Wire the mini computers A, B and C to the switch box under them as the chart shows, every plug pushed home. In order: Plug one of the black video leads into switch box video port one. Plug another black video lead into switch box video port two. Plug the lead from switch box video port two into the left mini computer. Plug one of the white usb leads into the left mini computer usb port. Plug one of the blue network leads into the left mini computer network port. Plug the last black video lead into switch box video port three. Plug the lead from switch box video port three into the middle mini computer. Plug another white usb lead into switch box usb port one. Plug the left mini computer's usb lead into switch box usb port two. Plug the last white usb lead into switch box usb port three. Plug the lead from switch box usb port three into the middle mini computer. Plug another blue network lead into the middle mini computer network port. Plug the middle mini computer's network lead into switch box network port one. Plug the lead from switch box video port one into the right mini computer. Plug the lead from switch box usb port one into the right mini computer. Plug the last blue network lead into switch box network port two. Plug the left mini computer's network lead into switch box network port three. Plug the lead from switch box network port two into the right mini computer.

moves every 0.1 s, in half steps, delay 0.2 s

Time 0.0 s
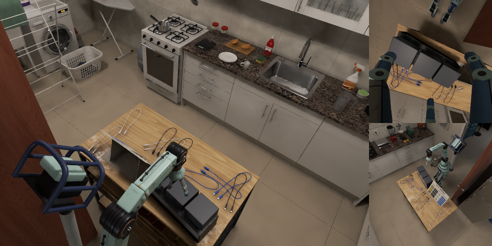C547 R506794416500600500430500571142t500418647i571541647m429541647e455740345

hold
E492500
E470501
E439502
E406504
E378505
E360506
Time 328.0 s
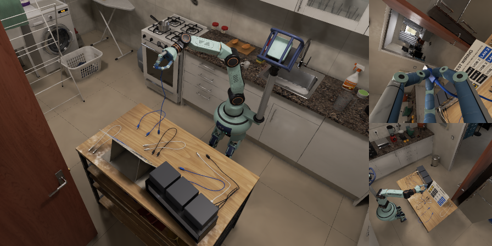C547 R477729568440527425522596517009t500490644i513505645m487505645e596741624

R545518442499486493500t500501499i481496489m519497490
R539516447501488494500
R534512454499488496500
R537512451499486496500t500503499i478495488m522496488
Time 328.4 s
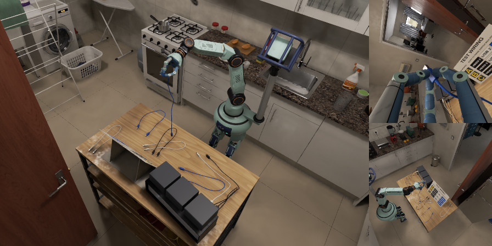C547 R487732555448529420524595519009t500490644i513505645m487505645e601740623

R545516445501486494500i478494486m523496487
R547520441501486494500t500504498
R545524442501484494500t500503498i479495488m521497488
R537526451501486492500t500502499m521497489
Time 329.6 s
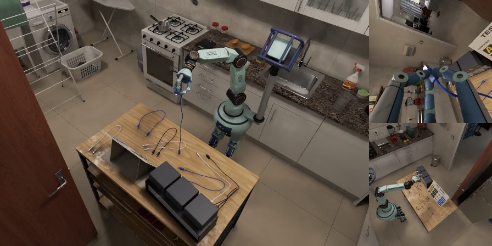C547 R509742528470531410528593523008t500491644i513505644m488505645e605739620

R556560464494494492500
R556562464494496492500
R555562463494498492500
R553560464494500492500
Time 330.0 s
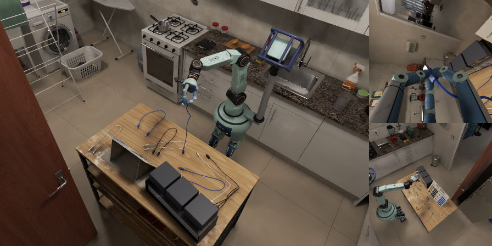C547 R520754520475528407532593520008t500491644i513505644m488505645e610738621

R553562464495502494500
R553562464496504495500
R555564463499504496500
R552564460503504495500
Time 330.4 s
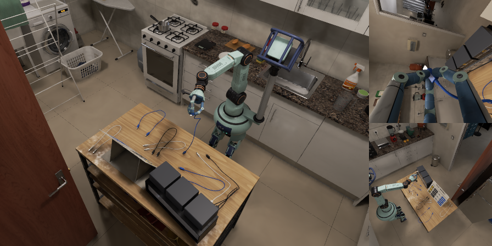C547 R532768512476525406537592515008t500491644i513505644m488505645e615738623

R551566458506504495500
R552568457510504497500
R552572457515504496500
R553572454516504494500
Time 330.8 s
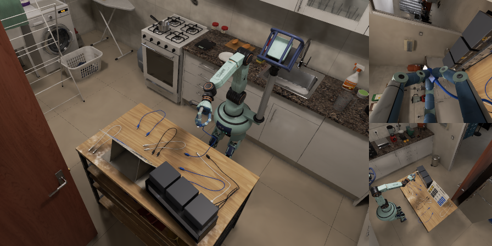C547 R543783504473529408540590517008t500491644i513505644m488505645e616737623

R551572452519502495500
R551572452520502496500
R553572454522502498500
R554574453523502499500
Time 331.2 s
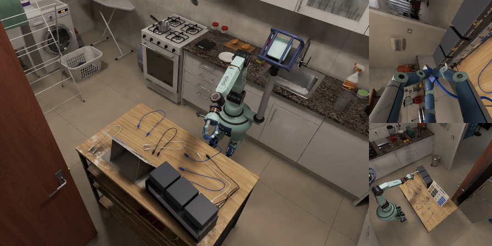C547 R555798494472541413544586527008t500491644i513505644m488505645e613738619

R554574453521502501500
R554574453520502502500t500501500
R553572454521502503500i479496489
R550570451519502505500
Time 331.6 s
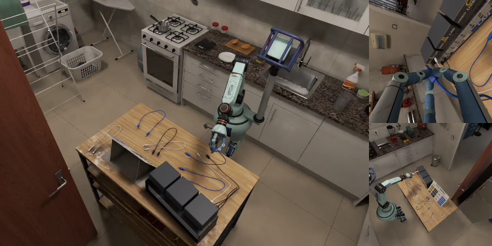C547 R565812485471553421544581538008t500491644i513505644m487505645e611741608

R549570449517502504500i480496489
R545570445517504504500m520498490
R538566443515504506500t500500499i481496490
R529564440515506506500t500499500i481497490m519498490
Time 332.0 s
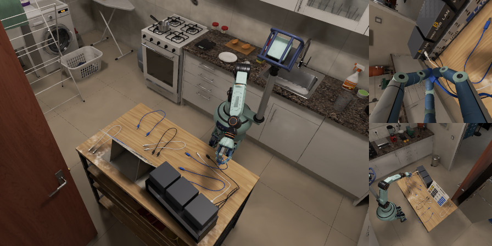C547 R577830473467564431542576550009t500490644i513505645m488505645e611746594

R516564435512508505500
R493564435511510504500t500502499i478495487m523496487
R469562440509512505500t500503499i477494487
R450558448507514505500t500503499
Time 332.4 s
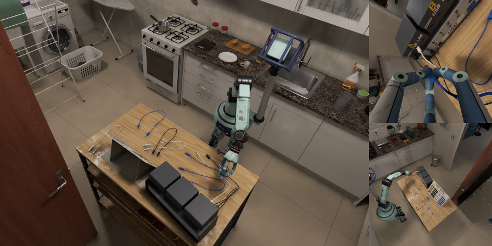C547 R582845460461570440542571556009t500490644i513505645m488505645e612757576

R442556452504516502500i478495487
R441546453501514502500i479495488m522497488
R444534458498512501500t500501499i479496488
R452520464496510501500t500501500i480496489m521497489
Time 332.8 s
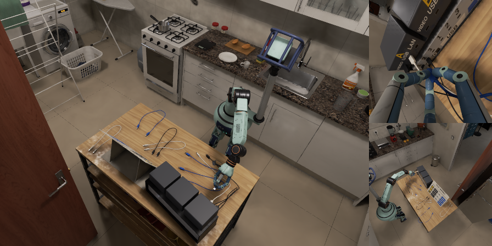C547 R572858449453572449547569556008t500491644i513505645m488505645e610773561

R464508472494506502500
R479502484
Rt500500499m521498489
Rt500499500i481496490m520498490
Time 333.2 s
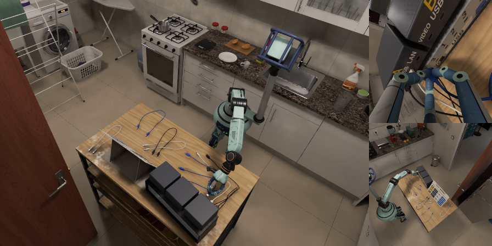C547 R563862442450571451549570551009t500490644i513505645m488505645e607785553

Ri481497490m519498490
Rt500502499i478495487m523496487
Rt500503499i477494487
R499500498500502500500i478495487
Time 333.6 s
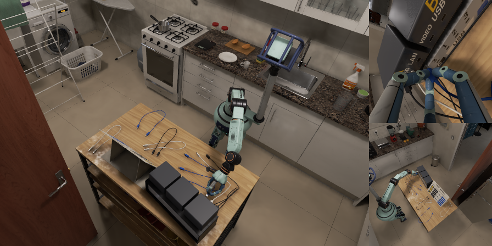C547 R562862442450571450549571551009t500490644i513505645m488505645e606786553

R490500490495506504500
R482500481490508510500t500501499i479495488m522497488
R481500480492506509500t500501500m521497489
R486502486i480496489
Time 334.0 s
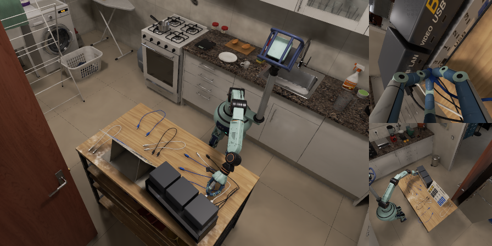C547 R561862440447568450549573548008t500491644i513505645m488505645e606787552

R490500490t500501500
R492500494m521498489
R496500495t500499500i481497490m520498490
R496498495m519498490
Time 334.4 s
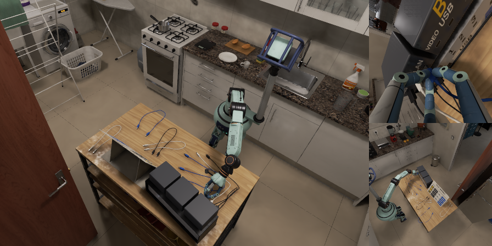C547 R558862437444566450548575545009t500490644i513505645m488505645e606791550

hold
Rt500506496i485493492m516493491
Rt500508495i484492491m517492490
Ri483491490m519492489
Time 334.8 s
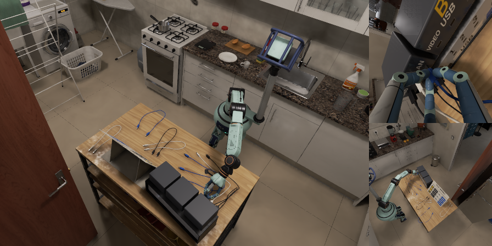C547 R557862437444566450548575545009t500490644i512506645m487505645e606792550

Ri482491489m520492488
R497500500t500505498i480491488m522492487
R504500505
R505500506498498501500m522493487
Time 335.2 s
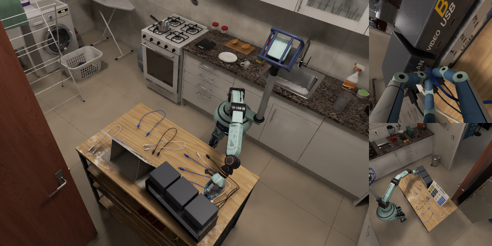C547 R557862437444566450548575545007t500493641i512506644m487504645e606792550

R504500505497492503500i481492488m521494488
R501502504497488503500t500505497i481493489m520495489
Rt500504498i482494490
R499500498m519496490
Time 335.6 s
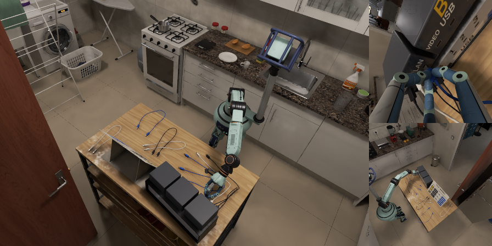C547 R558862438445564447545577546007t500493642i512505645m487503645e606790551

R496500495t500503498
R493502495
R495500497i482495490m519497490
R497500497
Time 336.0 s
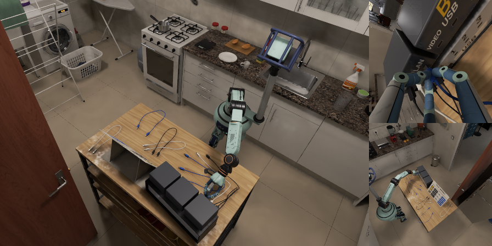C547 R557862437446564445544577546007t500493642i513505645m487503645e605789551

Ri481494489m520496489
Rt500504498
R497498500i480494489m521496489
hold
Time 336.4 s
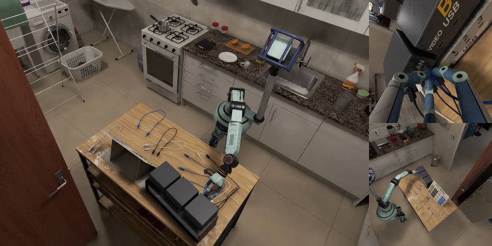C547 R557862437446564445544577546007t500493642i513505645m487504645e605790551

R499500498
R499504498t500503499i480495489
R497506497m520496489
R494506492t500502499m520497489
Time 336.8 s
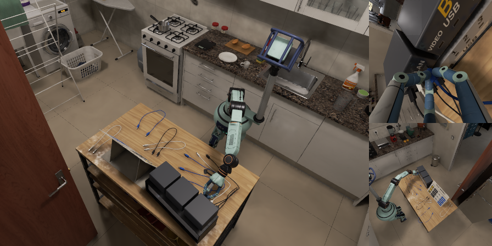C547 R557862437446564445544577546007t500493642i513505645m488504645e605790551

R490506490i481495489
R487506490t500501500i482495490m520497490
R485508489i481494489m520496489
R483508486t500501500i479492488m521495489
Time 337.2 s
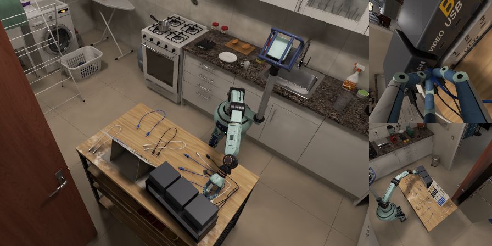C547 R556862436446564445544577546007t500494641i512507645m487505645e604792550

R482510484i480492488m521494488
R483510486t500504498i482489489m519490489
hold
Rt500505497i481488488m520489487
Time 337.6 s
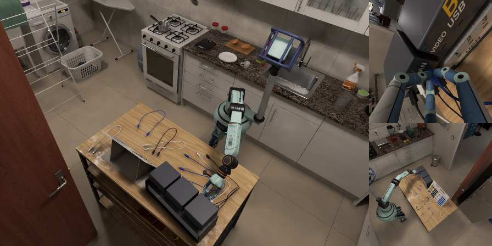C547 R556862435446564445544577546007t500495641i512508645m488507645e604794550

Rm520491488
R491512495
R493512498
R496512498
hold
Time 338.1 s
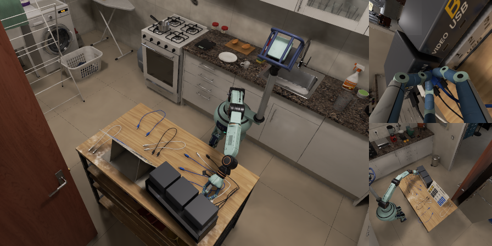C547 R555862434446564445544577546005t500495640i513506644m488504644e604794549

R495514497
hold
hold
R491514495t500507496i479491488m521492487
R488514492t500508496m522492487
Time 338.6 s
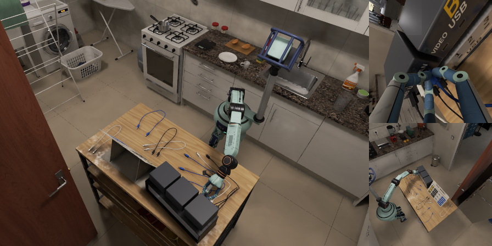C547 R555862435446563445543577546006t500494641i513505644m488503644e604794550

R487516490i478491487m522491486
R485516489i478489486m523490485
hold
hold
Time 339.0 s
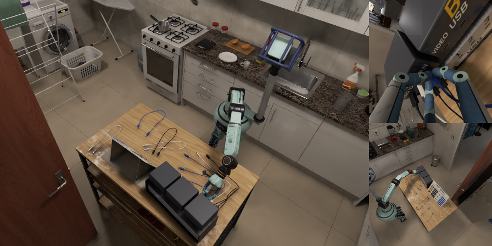C547 R555862434446563445544577546005t500495640i513506644m488504644e604794549

Rt500506497i478490487m522491486
hold
hold
R492512496t500504498i487494493m514494493
R495510497t500501500i498499499m503499499
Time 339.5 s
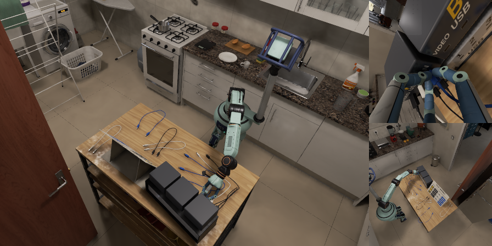C547 R554862434446563445543577546005t500495641i513505644m488503644e604795549

R497506500t500498500i501501500m499501500
R500502500t500496500i503502500m497502500
R500502500t500490502i507505500m493505500
R503502503t500478504i514510501m487511501
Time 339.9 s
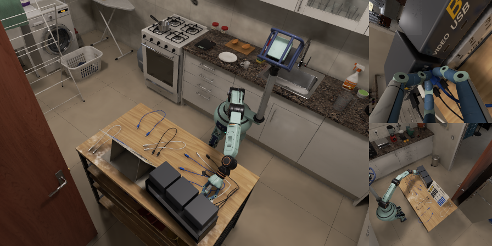C547 R554862434446564445544577546008t500494641i514506645m486504645e604794549

R507500505t500481505i510508502m485513502
R508492506t500479505m486512501
R513484513t500480506m489509501
R522472521t500481505
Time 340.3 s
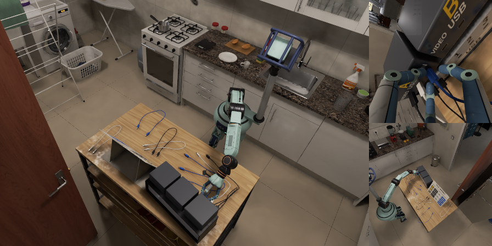C547 R555862435446564445544577546036t500480642i525514646m475514646e604793550

R534458532t500484504
R541450537t500492502m499500501
R536452535t500505499m505496500
R526462528t500509499m506495500
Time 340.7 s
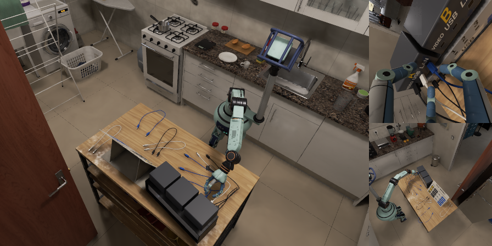C547 R561855440446563445544577546057t500460648i526515646m467521646e606784554

R514480514t500508499
Rt500504499m503497500
hold
Rm501499500
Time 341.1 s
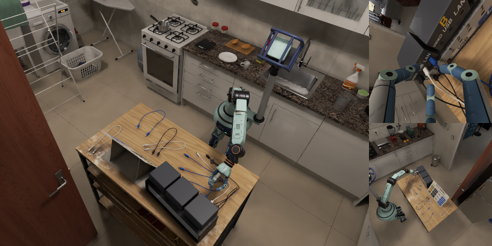C547 R566848445446563445544577546047t500468647i526515646m472517647e609775559

R497498503
R486492517503498503500
R473488533507494505500
R458492553513486510500
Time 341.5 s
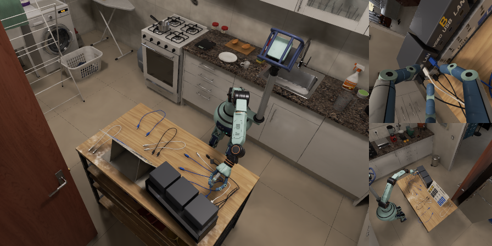C547 R565848446446564445543577547046t500469646i526515646m473515647e609775559

R445502566520480515500
R444510570521476516500
R444514570524476517500
R445516566523476515500
